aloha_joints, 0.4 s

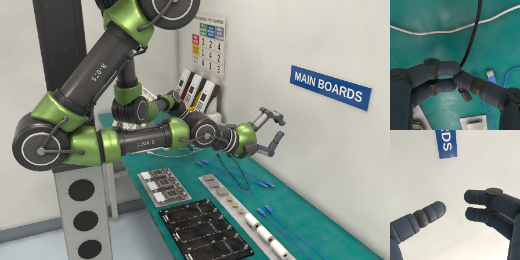R joints 1 -50 142 -1 -31 1, 391 -231 1219, 98 -4 19, -19 1 98, 20, tips 0 -19 129, 12 18 131, -12 19 131. L joints 47 -4 89 38 -68 108, 388 458 870, 1 1 -100, 96 -28 0, 0, tips 0 7 130, 12 -3 131, -12 -4 131. Torso joints 797. Base. Camera -146 -931 1557, 35 86 -38, 92 -38 0
[0.819, -0.068, 1.546, 0.663, -1.193, 1.879, 0.00, 0.000, 0.007, 0.130, 0.012, -0.003, 0.131, -0.012, -0.004, 0.131, 0.026, -0.880, 2.484, -0.019, -0.537, 0.024, 0.16, 0.000, -0.019, 0.129, 0.012, 0.018, 0.131, -0.012, 0.019, 0.131, 0.797, 0.000, 0.000, 0.000]

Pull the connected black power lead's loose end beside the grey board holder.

[1.037, -0.085, 1.446, 0.697, -1.466, 1.368, 0.00, 0.000, -0.001, 0.126, 0.012, 0.003, 0.128, -0.012, 0.001, 0.128, 0.024, -0.879, 2.485, -0.023, -0.538, 0.028, 0.17, 0.000, -0.019, 0.129, 0.012, 0.019, 0.131, -0.012, 0.019, 0.131, 0.797, 0.000, 0.000, 0.000]
